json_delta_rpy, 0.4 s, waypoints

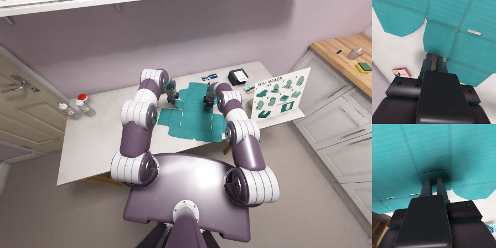R 595 -73 22, 1 -1 -100, 100 1 1, 17. L 592 192 50, 19 1 -98, -98 -6 -19, 16. Base. Camera 3 11 844, 46 7 -88, 14 -99 0

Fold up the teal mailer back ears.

{"right": {"position": {"x": -0.3, "y": 1.4, "z": -7.8}, "rotation": {"roll": 0.3, "pitch": 0.0, "yaw": -0.2}, "grip": 0.17}, "left": {"position": {"x": 3.0, "y": -53.0, "z": 15.4}, "rotation": {"roll": -0.4, "pitch": 7.7, "yaw": -2.8}}}
